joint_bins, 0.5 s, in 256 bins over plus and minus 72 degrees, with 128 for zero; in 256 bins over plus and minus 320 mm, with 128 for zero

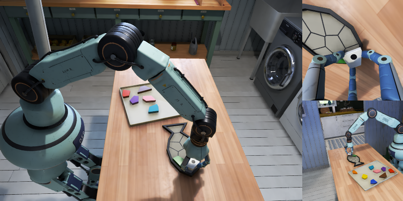R joints 15 47 82 3 45 62, 552 -152 854, 0 0 -100, 20 -98 0, 47, tips 0 -31 147, 27 16 147, -28 16 146. Torso joints 287. Base. Camera 356 -583 1604, 3 73 -69, 100 -2 3

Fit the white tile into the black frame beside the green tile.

128 132 128 128 125 130 59 128 128 128 128 128 128 128 128 128 128 128 128 128
